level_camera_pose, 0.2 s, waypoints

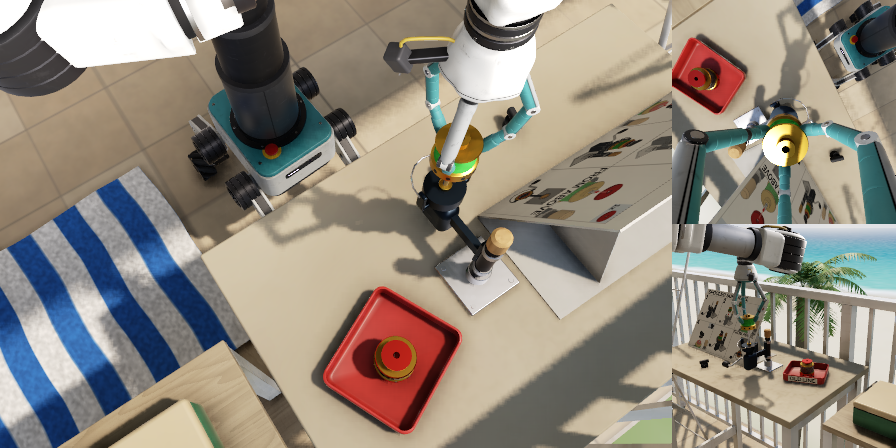R 120 566 322, 0 100 0, 44 0 90, 43, tips 0 -26 198, 25 15 199, -24 15 199. Camera 796, -4 93 37, 100 4 0
R530641330500600500544500590043t500500500i500500500m500500500

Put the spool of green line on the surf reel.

R530645330500600500544500590028t500537486i451470474m547470476
